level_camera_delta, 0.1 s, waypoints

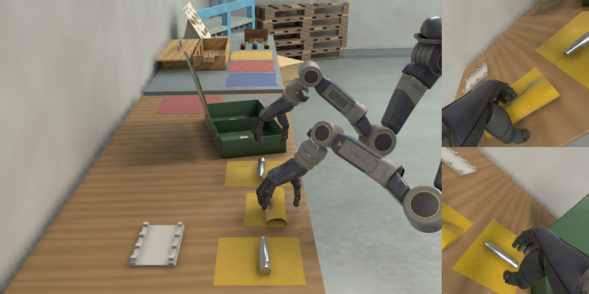R 137 590 1461, 1 100 0, -100 1 6, 50, tips 15 14 124, 21 79 126, 4 79 125, -12 80 122, -28 81 109. L 139 678 1229, -2 100 0, 100 2 -9, 70, tips 15 -4 124, 21 -90 126, 4 -89 125, -13 -90 122, -28 -91 109. Base. Camera 1542, -1 38 92, 100 4 0

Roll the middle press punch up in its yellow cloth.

R500500500501500500501t500500500i500500500m500500500r500500500l501500500 L504507500500501501501t500500500i500499500m501499500r500500500l500500500 B500500500
